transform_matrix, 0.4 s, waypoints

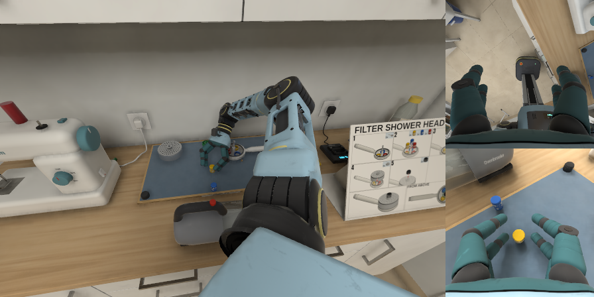R 340 -488 49, 1 77 -64, 100 -1 1, 37, tips 19 -27 131, 19 27 131, -19 27 131, -19 -27 131. L 518 146 431, 0 0 -100, 0 -100 0, 112, tips 19 66 131, 19 -66 131, -19 -66 131, -19 66 131. Base. Head -64 40. Camera 91 -80 532, 33 -69 -64, -90 -44 0
right matrix: 0.002 1.000 0.013 0.340 0.643 -0.011 0.765 -0.488 0.766 0.007 -0.643 0.049; gripper: 0.037; thumb: 0.019 -0.027 0.131; index: 0.019 0.027 0.131; middle: -0.019 0.027 0.131; ring: -0.019 -0.027 0.131
left matrix: 1.000 0.000 -0.002 0.518 0.000 -1.000 0.002 0.146 -0.002 -0.002 -1.000 0.431; gripper: 0.112; thumb: 0.019 0.066 0.131; index: 0.019 -0.066 0.131; middle: -0.019 -0.066 0.131; ring: -0.019 0.066 0.131
base: 0.000 0.000 0.000
head: -1.117 0.695

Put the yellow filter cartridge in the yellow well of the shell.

right matrix: 0.004 1.000 0.012 0.338 0.939 -0.008 0.345 -0.503 0.345 0.010 -0.939 0.044; gripper: 0.038; index: 0.019 0.026 0.132
left matrix: 1.000 0.000 -0.001 0.518 0.000 -1.000 0.000 0.147 -0.001 0.000 -1.000 0.431
head: -1.115 0.695
